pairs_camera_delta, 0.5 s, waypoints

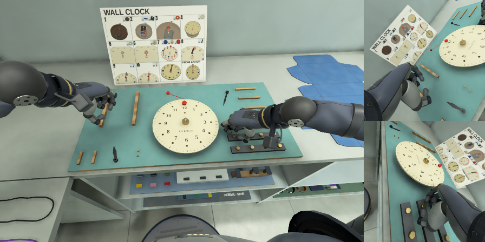R 183 53 579, 0 60 80, -80 -48 36, 10, tips 17 29 106, 18 65 108, 6 44 74, -10 40 65, -21 39 60. L -220 -19 486, 0 60 80, -36 75 -56, 11, tips 17 -29 107, 18 -65 108, 7 -44 74, -10 -41 66, -21 -39 60. Camera 518, 0 -60 -80

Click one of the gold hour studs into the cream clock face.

R: position x=-1 y=+1 z=+1 grip=-7 thumb thumb_x=+0 thumb_y=+5 thumb_z=+0 index index_x=+0 index_y=-6 index_z=+0 middle middle_x=-1 middle_y=+0 middle_z=+0 ring ring_x=+0 ring_y=+0 ring_z=-1 little little_x=+0 little_y=+0 little_z=+0 | L: position x=+0 y=+0 z=+0 grip=+1 thumb thumb_x=+1 thumb_y=+0 thumb_z=+0 index index_x=+0 index_y=+0 index_z=+0 middle middle_x=+0 middle_y=+0 middle_z=+0 ring ring_x=+0 ring_y=+0 ring_z=+0 little little_x=+0 little_y=+0 little_z=+0
